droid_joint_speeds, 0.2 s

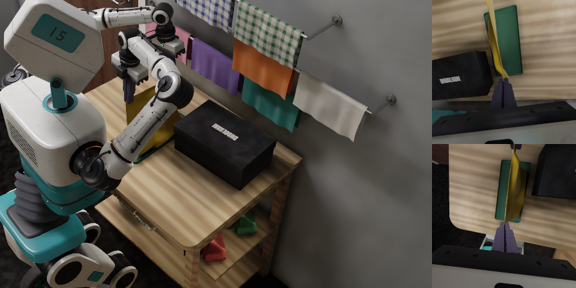R joints 132 9 -100 96 133 -79 74, 339 49 236, -1 9 -100, 12 -99 -9, 2. L joints 106 20 -86 69 103 -96 -121, 548 79 212, 6 -13 -99, -11 98 -14, 3. Torso joints 279. Base. Camera -470 -1209 1480, 50 51 -70, 75 -65 7

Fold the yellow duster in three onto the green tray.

[-0.06, -0.17, -0.04, -0.04, -0.06, 0.10, 0.08, 1.00, -0.03, 0.12, -0.15, 0.06, 0.10, 0.08, -0.07, 0.96, -0.002, 0.000, 0.000, 0.00]
